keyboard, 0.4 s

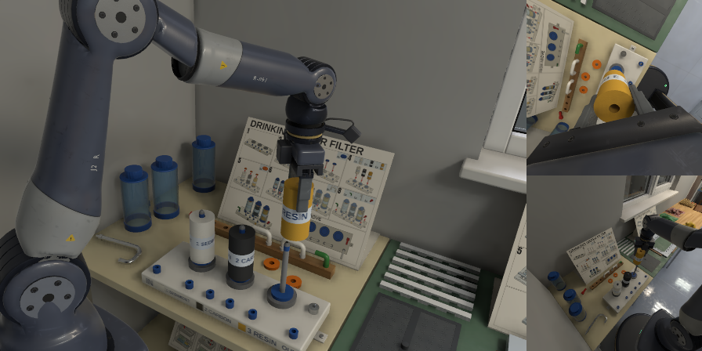R 89 410 723, 0 100 0, 18 0 -98, 54. Base. Camera 686, 3 45 89, 100 -6 0

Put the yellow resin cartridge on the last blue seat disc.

> a10 f7 s7 x10
